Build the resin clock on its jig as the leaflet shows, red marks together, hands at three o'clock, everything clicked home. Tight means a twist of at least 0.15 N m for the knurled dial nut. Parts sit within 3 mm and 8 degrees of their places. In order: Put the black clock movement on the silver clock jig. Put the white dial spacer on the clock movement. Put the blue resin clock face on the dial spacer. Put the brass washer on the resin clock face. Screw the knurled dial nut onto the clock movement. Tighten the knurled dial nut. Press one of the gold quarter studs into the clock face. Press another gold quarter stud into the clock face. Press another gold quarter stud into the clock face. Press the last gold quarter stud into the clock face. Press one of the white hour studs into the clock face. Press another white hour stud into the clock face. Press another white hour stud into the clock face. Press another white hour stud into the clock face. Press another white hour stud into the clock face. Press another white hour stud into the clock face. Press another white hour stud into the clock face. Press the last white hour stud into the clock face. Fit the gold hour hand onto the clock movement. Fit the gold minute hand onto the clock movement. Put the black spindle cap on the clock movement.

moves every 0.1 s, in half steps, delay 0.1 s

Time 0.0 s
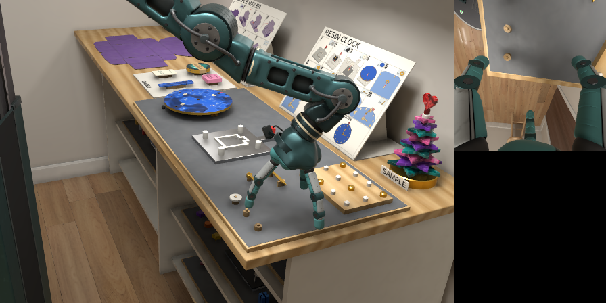C527 R538632470500600500600500506148t500416653i573542653m427542653e495550482

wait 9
R502498501500498500500
R515494504500482497500t500506500i495497500m505497500
R530490511498462493500t500512500i490494500m510494500
R539482522498444493500t500511500i490494500m510494500
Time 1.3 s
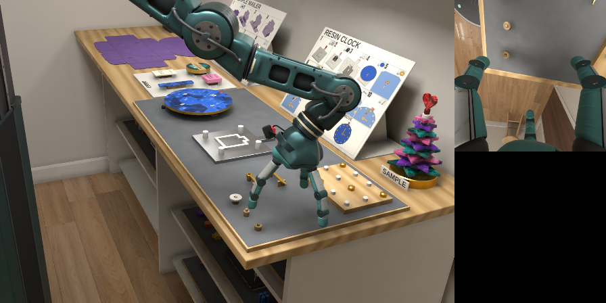C527 R541631471502600500598498520140t500422653i568539653m432539653e496549484

R540474530498432496500t500509500i491495500m509495500
R535466536499426502500t500506500i491495500m509495500
R527464543499426507500t500505500i491495500m509495500
R533464548498426506500t500505500i491495500m509495500
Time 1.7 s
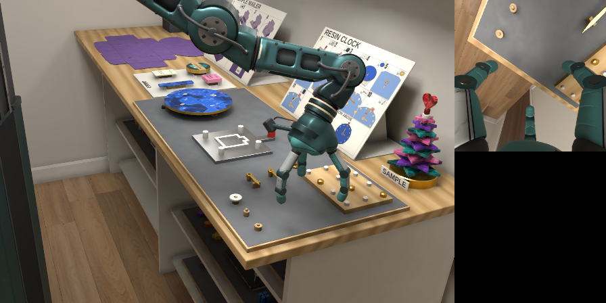C527 R548626477502600500579498561118t500431653i558533653m442533653e497549489

R541466551499424502500t500507500i491495500m509495500
R544468557500424500500t500508500i491495500m510495500
R545468562500426500500t500508500i490494500m510494500
R547468569498426499500t500508500i490494500m510494500
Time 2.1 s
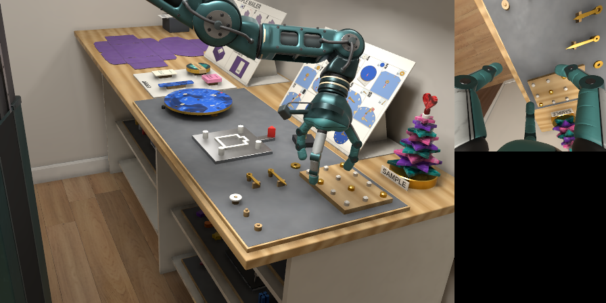C527 R556618488500600500534500594096t500440653i547527653m453527653e498548499

R545468575498424499500t500508500i490494496m510494495
R540468581500424500500t500508500i490494490m510494490
R536468586501426498500t500508500i490494487m510494486
R532468593501426498500t500511495i490494488m510494488
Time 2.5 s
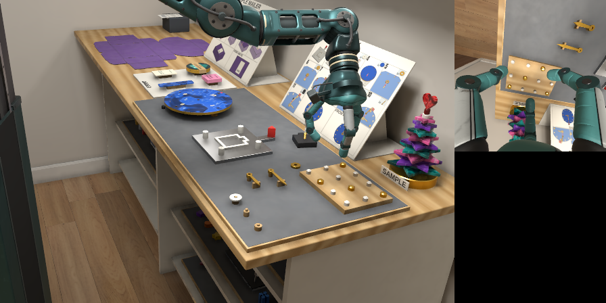C527 R566610507500600500472500596066t500451653i532519644m468518644e498546510

R526468598501426498500t500512490i491495492m509495492
R520466602501426498500t500512487i491495496m509495497
R513468604501428498500t500512488m505497499
R508468604501430498500t500510493i495497500m504497500
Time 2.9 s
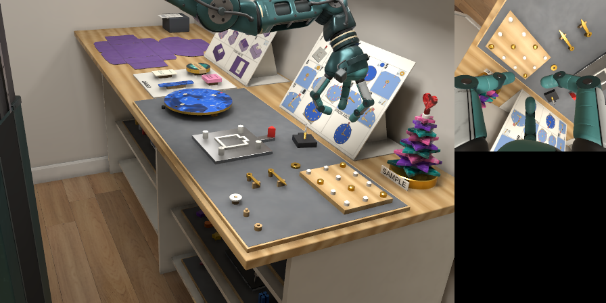C527 R571603529500600500426500567040t500466640i522513637m478513636e496545519

R501470607500430500500t500508497i497498500m503498500
R492470605500432500500t500506499
R485470604501434498500t500505500
R478472603503434500500t500504500
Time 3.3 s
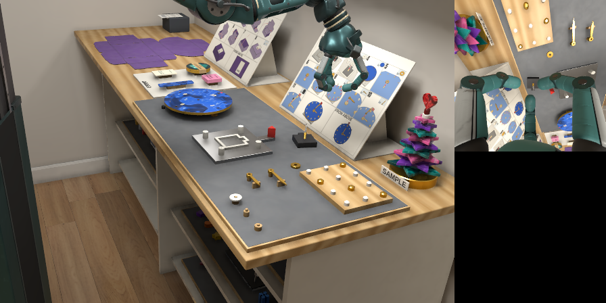C527 R569597552500600499403500523029t500475637i519511637m481511636e493544527

R472472601502434501500t500504499i498499499m502499499
R468472593500440500500t500505498i495497497m505497497
R467474584501446498500t500501499i498499499m501499499
R474482561503460500500t500500501i501501501m499501501
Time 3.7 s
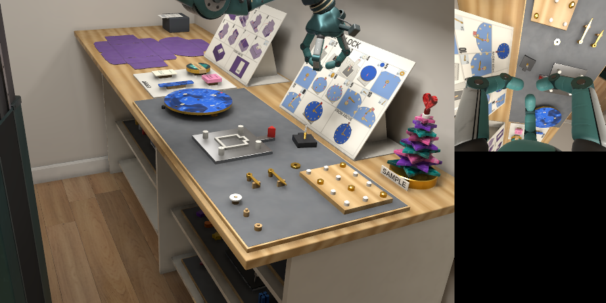C527 R563591572500600499402500478021t500480635i516509635m484509635e490543534

R482490537502474501500
R492496516502488501500
hold
hold
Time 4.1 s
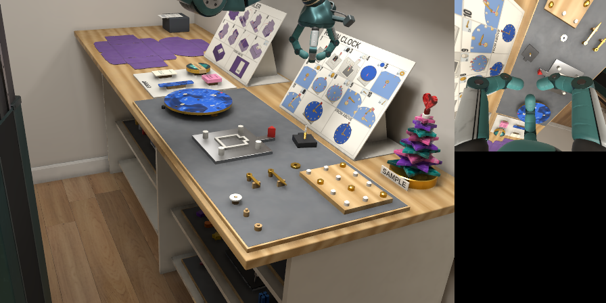C527 R560590577500600500406500466025t500479637i518511636m482511636e489542535

hold
hold
R498502499
R498512499e500512500
R500524500e500526500
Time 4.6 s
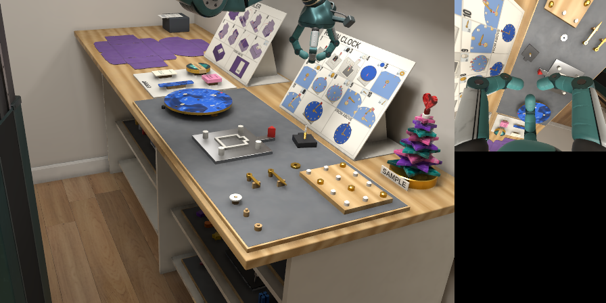C527 R560590577500600500406500467026t500479637i518511636m482511636e489543535

R501538498e500538500
R503546500e500542500
R500554500e500546500
R500550500e498546499
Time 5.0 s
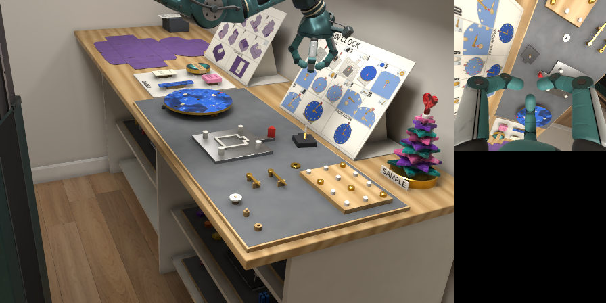C527 R561599577500600500406500467026t500479637i518511636m482511636e489552535

R500544500e500544500
R500540500e500542500
R500542500e500542500
R500542500e500542500
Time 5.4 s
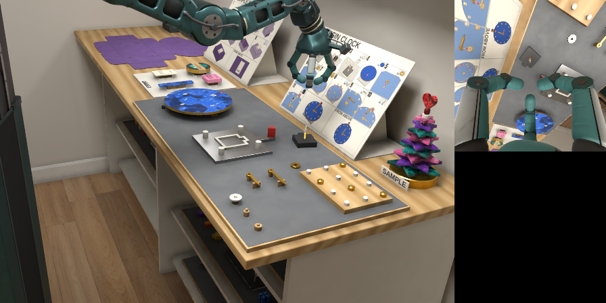C527 R560609577500600500406500467026t500479637i518511636m482511636e489561535

R500542500e500542500
R500540500e500542500
R500540500e500542500
R500542500e500542500
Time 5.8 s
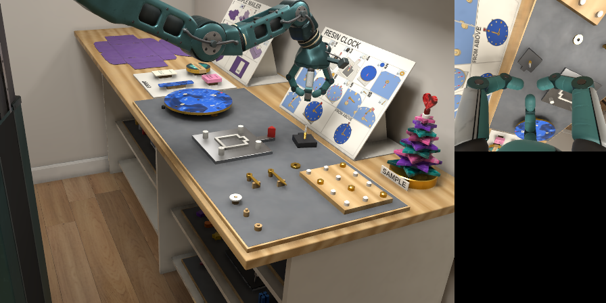C527 R560618577500600500406500467026t500479637i518511636m482511636e489570535

R500540500e500542500
R500540500e500542500
R500532500e500542500
R500520500e500530500
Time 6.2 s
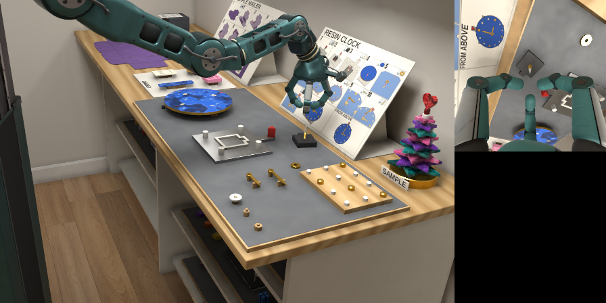C527 R560627577500600500406500467026t500479637i518511636m482511636e489579535

R500508500
hold
hold
hold
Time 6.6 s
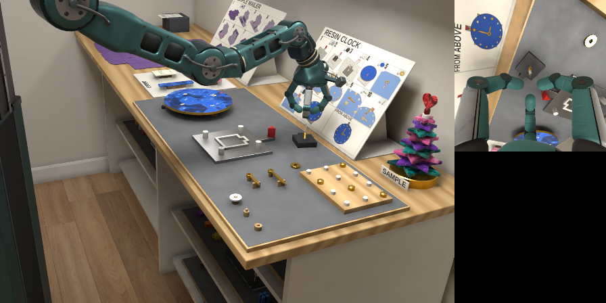C527 R561628577500600500406500467026t500479637i518511636m482511636e489581535

hold
R498512499
R498522499
R498518499
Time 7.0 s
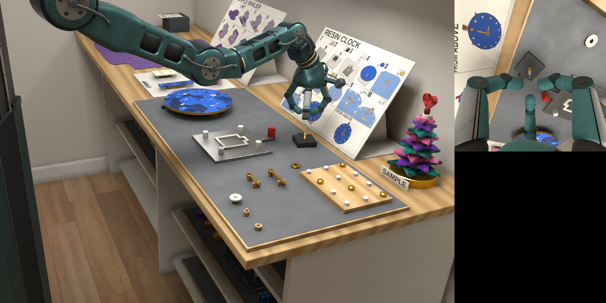C527 R560630577500600500406500467026t500479637i518511636m482511636e489581535

hold
hold
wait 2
R503518500
R504536498
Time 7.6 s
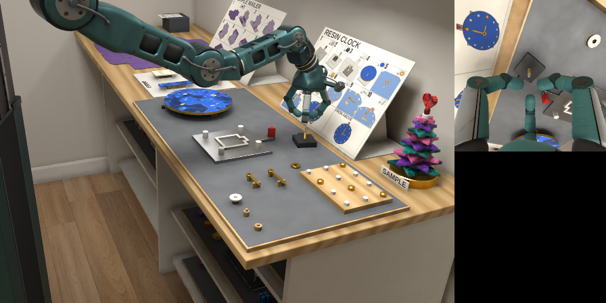C527 R560631577500600500406500467026t500479637i518511636m482511636e489582535

R505544497
R504544498
R504542498
R503536497
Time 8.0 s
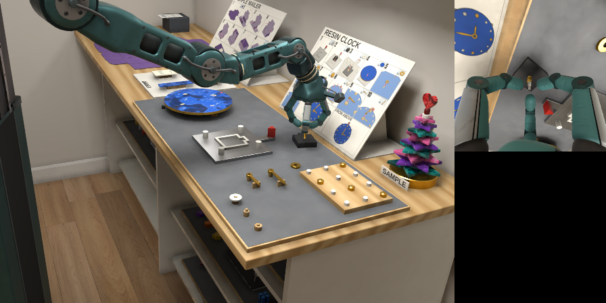C527 R561640576500600500406500466026t500479637i518511636m482511636e489582535

R501522498
hold
hold
R500500500
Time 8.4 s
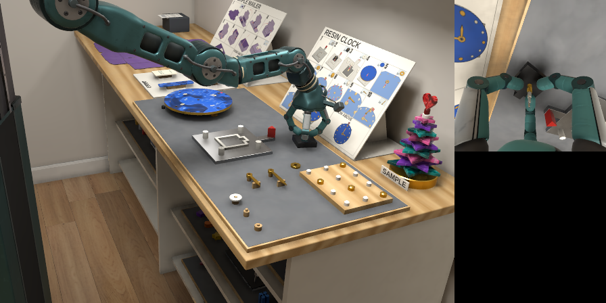C527 R562645576500600500406500467026t500479637i518511636m482511636e490581535

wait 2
Rt500503500i498499500m502499500
Rt500505500i496498500m504498500
Rt500505500i496497500
Rt500505500i496497500m504498500
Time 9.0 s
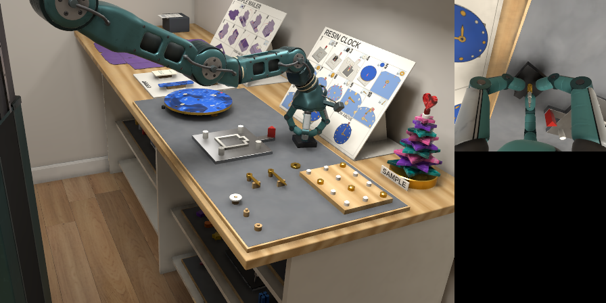C527 R562645576500600500406500467018t500483637i515509637m484509636e490581535

Rt500504500i496497500m504498500
Rt500504500i496497500m504498500
Rt500504500i496497500m504497500
Rt500505500i495497500m504497500
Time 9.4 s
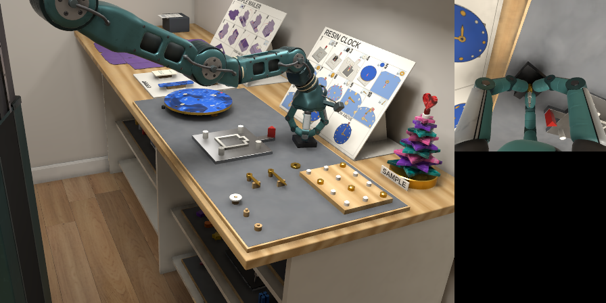C527 R562645576500600500406500467008t500488637i511506637m489507637e490581535

Rt500500499i495497500m504497500
Ri498499500m501500500
Rt500506495i493496493m508496493
Rt500513491i486492486m515492486
Rt500516488i481489480m520489480
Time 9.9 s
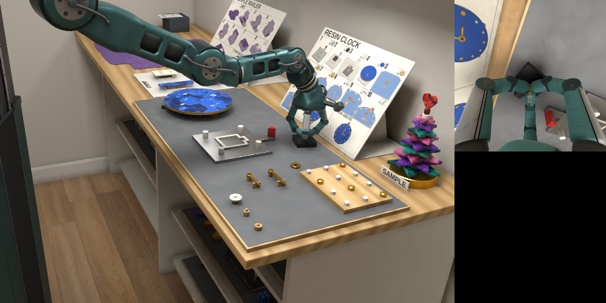C527 R561645576500600500406500466003t500490635i508504636m491505636e490581535

Rt500514489i482489482m519489482
hold
Rm519489483
hold
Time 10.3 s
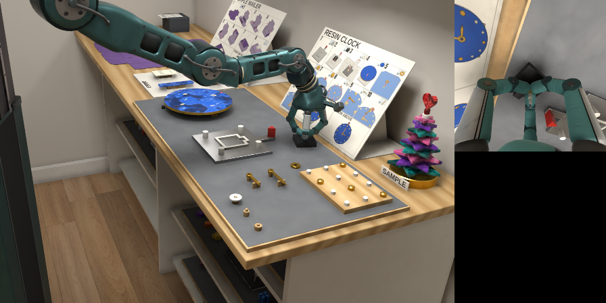C527 R561645576500600500406500466002t500491635i508504636m491505636e490581535

hold
R500492500
R500480500e498486499
R500468500e500468500
